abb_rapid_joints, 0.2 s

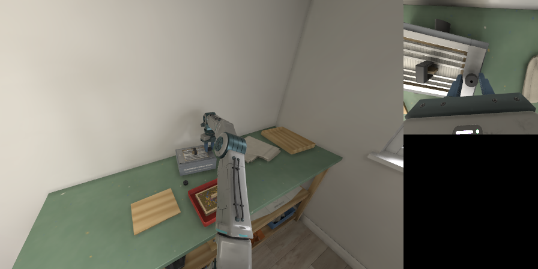R joints 38 57 28 49 -24 79 158, 668 -304 970, 0 0 -100, 11 -99 0, 38. Torso joints 495. Base. Camera 4 107 1532, 76 -41 -50, -47 -88 0
MoveAbsJ [37.7,56.6,28.2,48.9,-23.7,79.0,157.6], vmax, fine, tool0;
g_MoveTo 37.9;
Set_torso [494.9];
Set_base [0.0,0.0,0.0];

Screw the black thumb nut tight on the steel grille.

MoveAbsJ [38.4,56.7,30.1,48.7,-25.3,79.6,145.3], vmax, fine, tool0;
